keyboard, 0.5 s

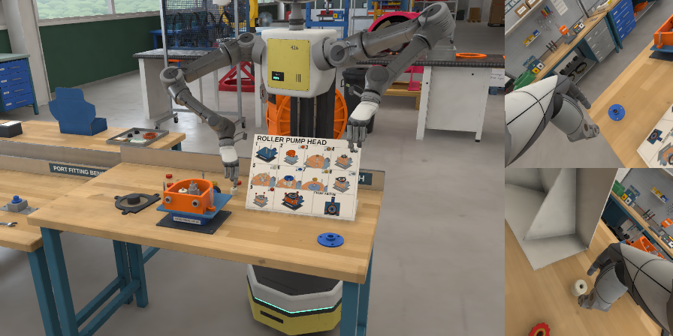R -94 729 1771, 0 100 0, 17 0 -98, 29, tips 14 20 134, 17 82 135, 7 47 80, -11 43 72. L 333 477 1447, 0 100 0, 58 0 82, 23, tips 14 -23 134, 16 -78 135, 7 -47 80, -11 -43 71. Base. Camera 1638, -1 35 93, 100 2 0

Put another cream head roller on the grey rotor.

R> d2 f29 s3
